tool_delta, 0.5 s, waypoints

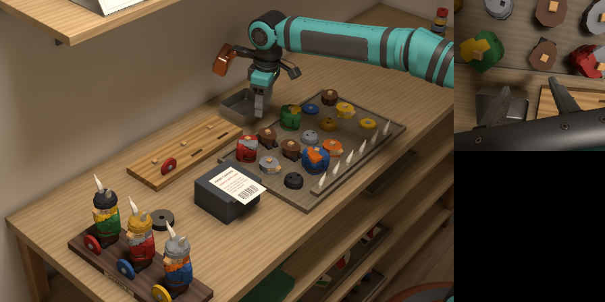R 127 946 1429, 0 100 0, -37 -1 -93, 59. Base. Camera 1043, 2 61 79, 100 -3 0

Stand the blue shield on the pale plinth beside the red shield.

R591341512501500479500 B500500500
